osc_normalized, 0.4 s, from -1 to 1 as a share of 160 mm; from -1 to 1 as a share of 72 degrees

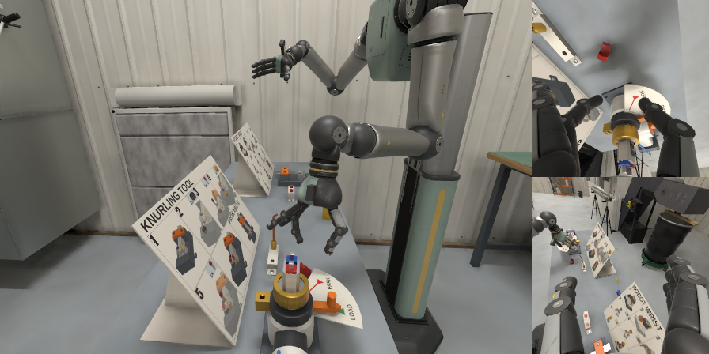R 506 -120 505, 42 83 -37, 91 -37 21, 126, tips 0 -75 145, 23 74 147, 0 74 147, -23 74 147. L 359 513 145, 10 20 -97, -86 51 2, 52, tips 0 36 145, 23 -100 132, 0 -33 146, -23 -102 129. Base. Camera 405 993 475, 11 -93 -35, -99 -11 -3

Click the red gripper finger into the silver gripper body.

[0.000, -0.003, 0.000, 0.000, 0.000, 0.000, -1.00, 0.000, 0.000, 0.000, 0.000, 0.000, 0.000, 0.000, 0.000, 0.000, 0.000, 0.000, 0.000, -0.001, -0.309, -0.343, 0.010, -0.021, -0.173, 0.17, 0.000, 0.000, 0.000, 0.000, 0.000, 0.000, 0.000, 0.000, 0.000, 0.000, 0.000, 0.000, 0.000, 0.000, 0.000]
